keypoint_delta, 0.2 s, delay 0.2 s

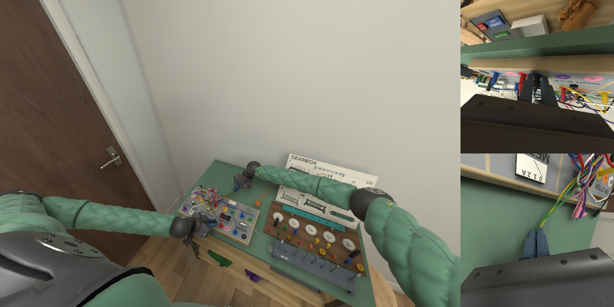R 32 797 615, -50 87 -3, -87 -50 2, 3. L -86 783 391, 58 69 42, -60 2 80, 16. Camera 827, 0 63 78, 100 0 0

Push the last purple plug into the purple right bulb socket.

R500500500497498500504502499 L490474494501500500500501499
